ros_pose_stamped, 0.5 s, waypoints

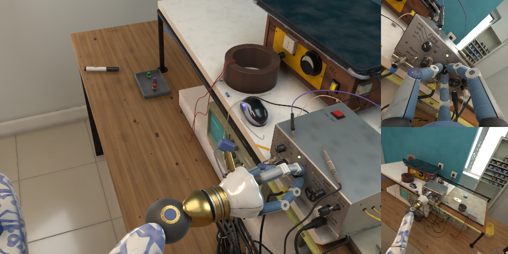R 189 739 74, -9 100 -1, 97 9 25, 9, tips 0 -12 147, 10 7 146, -11 6 146. Camera 613 378 652, -70 26 -66, 34 94 1
pose: {position: {x: 0.1888, y: 0.7387, z: 0.0735}, orientation: {x: -0.411, y: -0.581, z: -0.535, w: 0.456}}
gripper: {position: 0.0091}
thumb: {thumb_x: 0.0000, thumb_y: -0.0125, thumb_z: 0.1469}
index: {index_x: 0.0104, index_y: 0.0073, index_z: 0.1464}
middle: {middle_x: -0.0108, middle_y: 0.0063, middle_z: 0.1461}

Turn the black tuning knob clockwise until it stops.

pose: {position: {x: 0.1887, y: 0.7391, z: 0.0751}, orientation: {x: -0.456, y: -0.546, z: -0.496, w: 0.498}}
gripper: {position: 0.0000}
thumb: {thumb_x: 0.0000, thumb_y: 0.0020, thumb_z: 0.1398}
index: {index_x: -0.0056, index_y: -0.0032, index_z: 0.1361}
middle: {middle_x: 0.0048, middle_y: -0.0025, middle_z: 0.1366}
